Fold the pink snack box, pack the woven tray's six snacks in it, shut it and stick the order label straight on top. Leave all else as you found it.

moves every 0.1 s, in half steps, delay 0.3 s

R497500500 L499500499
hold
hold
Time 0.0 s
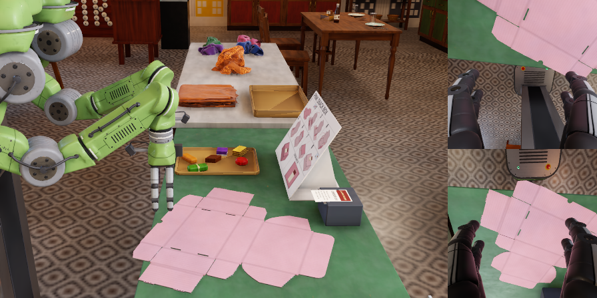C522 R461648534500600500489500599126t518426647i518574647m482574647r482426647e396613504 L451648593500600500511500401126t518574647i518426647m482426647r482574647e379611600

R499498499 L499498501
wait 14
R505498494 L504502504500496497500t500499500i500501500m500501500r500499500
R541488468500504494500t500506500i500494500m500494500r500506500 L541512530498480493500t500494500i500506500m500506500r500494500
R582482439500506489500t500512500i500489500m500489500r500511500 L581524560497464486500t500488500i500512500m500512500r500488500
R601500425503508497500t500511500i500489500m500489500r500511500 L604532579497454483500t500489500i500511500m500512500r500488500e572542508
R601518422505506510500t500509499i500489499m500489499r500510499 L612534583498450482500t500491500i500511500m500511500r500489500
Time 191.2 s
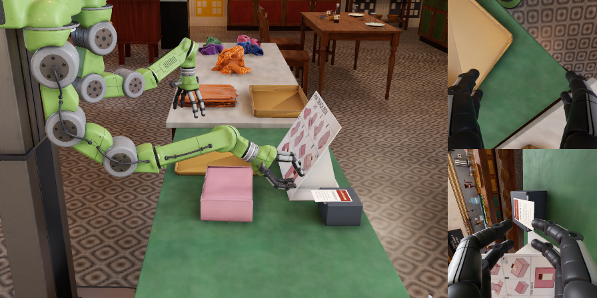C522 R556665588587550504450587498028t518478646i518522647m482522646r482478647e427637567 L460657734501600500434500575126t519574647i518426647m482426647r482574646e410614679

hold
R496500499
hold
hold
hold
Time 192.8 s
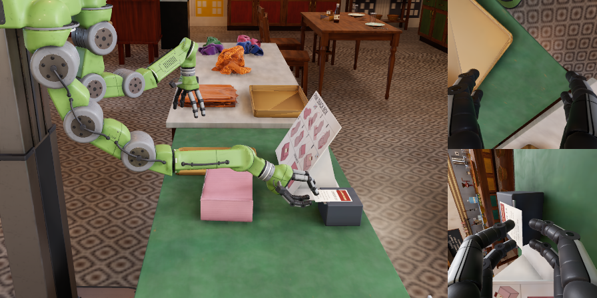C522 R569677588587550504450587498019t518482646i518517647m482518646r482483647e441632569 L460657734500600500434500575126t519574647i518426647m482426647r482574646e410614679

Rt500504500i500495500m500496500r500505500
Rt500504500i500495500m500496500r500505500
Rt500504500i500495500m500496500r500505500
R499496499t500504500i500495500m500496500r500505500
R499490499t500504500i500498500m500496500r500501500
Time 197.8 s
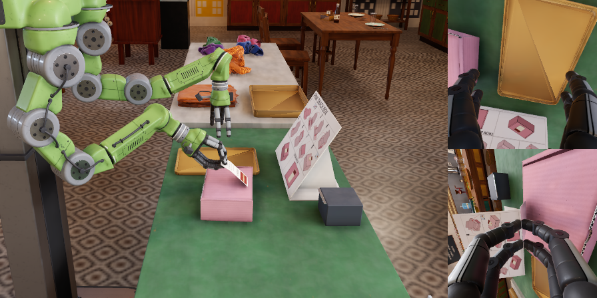C522 R497661611582557497443582502000t518494645i518505646m482507645r482496646e392642559 L498656674501600496485505599126t519574647i518426647m482426647r482574646e425615662

R487532499e494502495 L526530390497512497500e519512463
R492518500 L506542388
L498542394
L495528432
L498510473
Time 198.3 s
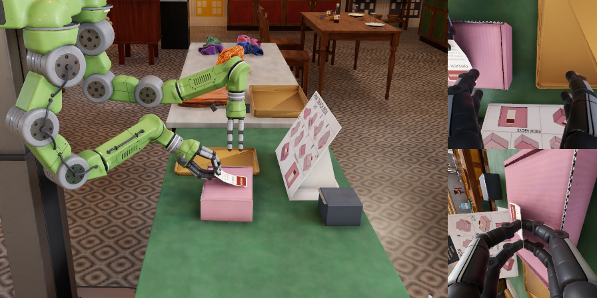C522 R493670611582557497443582502000t518494645i518505646m482507645r482496646e389643556 L509660646501600494504506600126t519574647i518426647m482426647r482574646e434616653

hold
hold
hold
L499500501
hold
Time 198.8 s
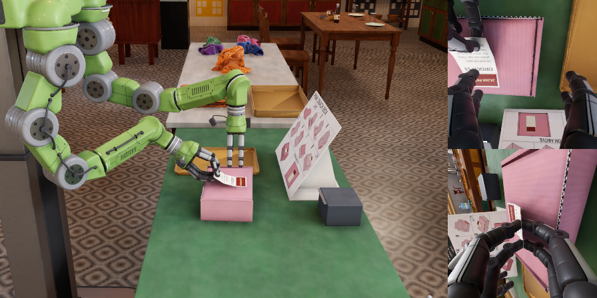C522 R492670611582557497443582502000t518494645i518505646m482506645r482496646e389643556 L509665634502600493504507600126t519574647i518426647m482426647r482574646e433619650

Re503508506
hold
hold
R500498500t499514492i501480489m501481490r501520489
hold
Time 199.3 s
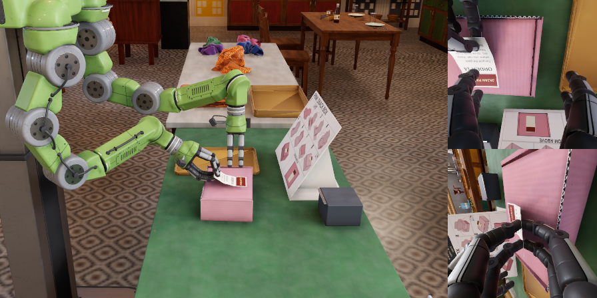C522 R492670611582557497443582502000t518494645i518505646m482507645r482496646e389643556 L509665634502600493504507600126t519574647i518426647m482426647r482574646e433619650

Rt500507496i501490495m501490495r501510495 L497512492
Rt501500500i500499500m500499500r500501500 L495536476
Rt501499500i500501500m500501500r500499500 L495550470500498500500
Rt500498500i500502500m500501500r500499500 L496546477
Rt500498500i500502500m500502500r500498500 L498538490
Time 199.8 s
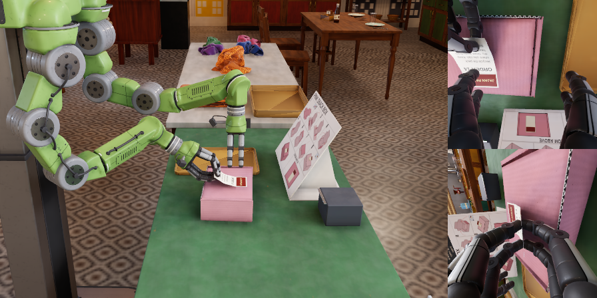C522 R493670611582557497443582502000t518493645i518505646m482507646r482495646e389643556 L509667633502600493503507600126t519574647i518426647m482426647r482574646e433620649

Rt500497500i500503500m500502500r500498500 L498534496
Rt500493501i500510500m500508500r500491500 L499528499
Ri500509499m500507500 Li500502501
Ri500507498r500493500 Lm500502501
Rt500498500i500504498 Li500504501
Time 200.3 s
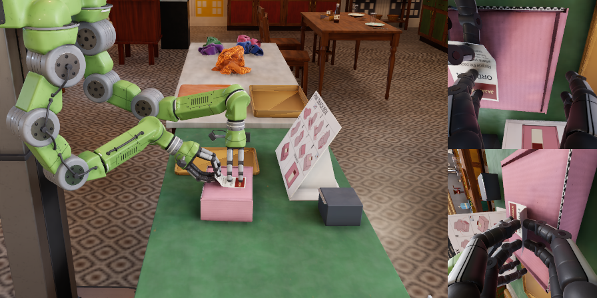C522 R493670610582557497443582502006t518490646i518511647m482510646r482492646e389643556 L509677629502600492503508600126t519574647i518424646m482425646r482574646e433624648

Li500504502
R497496500i500500499 L496514499i500505502m500503501
R493494499i500499499 Lm500504502
R487492499i500498499 Li500506503
R482490499i500496499 L496516499m500504502
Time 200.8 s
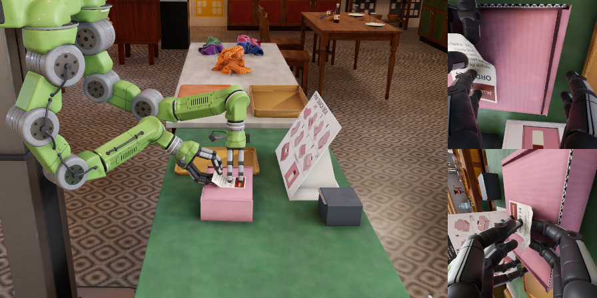C522 R493670611582557497443582502021t518484646i518520646m482517646r482484646e390643556 L509677629502599490503510599126t519574647i518423645m482424646r482574646e433625649

R472488498i500495499m500499500 Li500507503m500505502
R460488498500500500500i500493498m500498500
R449488499i500492498m500498500 Li500509504m500507503
R436486501i500491497m500499500 L497514503i500510504m500509504
R443488502i500490496 Li500512505m500511505
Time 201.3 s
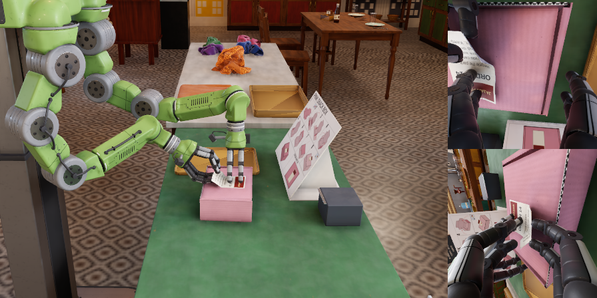C522 R489669611582557497443582502023t518484646i518522648m482518647r482484646e388643553 L509678629502599489504511599126t519574647i518422645m482422645r482574646e432625649

R466494501i500496498 Li500513505m500512505
Ri500501501 Li500514505m500513505
Ri500503501 Li500514505
Li500515505m500514505
Lm500514505
